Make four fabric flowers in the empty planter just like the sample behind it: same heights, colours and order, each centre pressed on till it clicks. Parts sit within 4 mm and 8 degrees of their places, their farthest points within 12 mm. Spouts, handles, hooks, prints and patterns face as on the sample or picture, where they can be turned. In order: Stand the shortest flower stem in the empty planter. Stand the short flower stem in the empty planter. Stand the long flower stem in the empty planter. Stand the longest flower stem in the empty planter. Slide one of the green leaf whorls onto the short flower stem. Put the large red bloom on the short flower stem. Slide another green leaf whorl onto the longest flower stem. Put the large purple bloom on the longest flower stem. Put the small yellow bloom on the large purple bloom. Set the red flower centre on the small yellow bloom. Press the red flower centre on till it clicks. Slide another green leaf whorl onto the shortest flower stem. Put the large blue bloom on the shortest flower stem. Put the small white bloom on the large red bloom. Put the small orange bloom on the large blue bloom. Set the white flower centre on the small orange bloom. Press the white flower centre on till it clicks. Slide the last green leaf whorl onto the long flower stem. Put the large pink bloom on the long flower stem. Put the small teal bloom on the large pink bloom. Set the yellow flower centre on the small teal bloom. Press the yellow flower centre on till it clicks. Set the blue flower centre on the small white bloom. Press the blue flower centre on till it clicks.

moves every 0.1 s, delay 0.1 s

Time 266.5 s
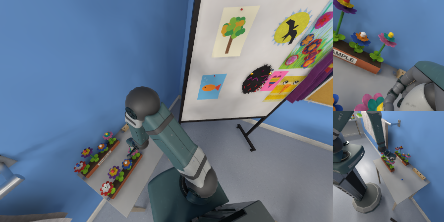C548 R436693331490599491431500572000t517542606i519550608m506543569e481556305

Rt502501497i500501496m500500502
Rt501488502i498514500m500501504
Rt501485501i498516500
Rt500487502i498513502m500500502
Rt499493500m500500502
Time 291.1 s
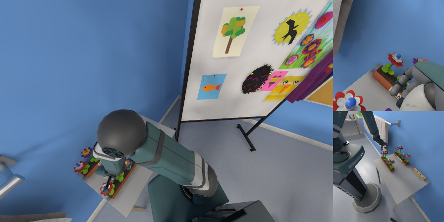C548 R412683286494599487407499536025t517519606i516574608m506544574e476550280

R522466537500510499500
R521469536500510499500
R521474535500509500500
R517483529501508500500
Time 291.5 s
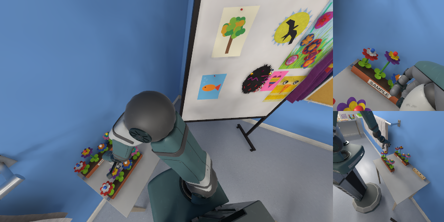C548 R420670300493599487413500549025t517519606i516574608m506544574e491541282

R511493520500505500500
R506500511500503499500
hold
hold
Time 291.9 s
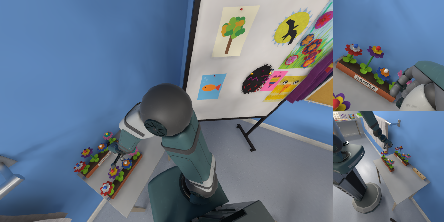C548 R425665308492599488417500556025t517519606i516574608m506544574e497538283

hold
hold
hold
hold
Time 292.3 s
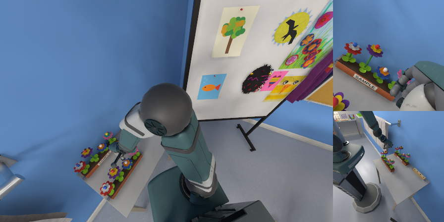C548 R425666308492599488417500556025t517519606i516574608m506544574e497539283

hold
hold
hold
hold
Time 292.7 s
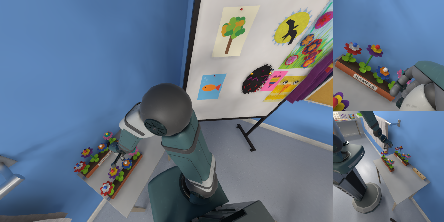C548 R425666309493599488417500556025t517519606i516574608m506544574e497539283

done
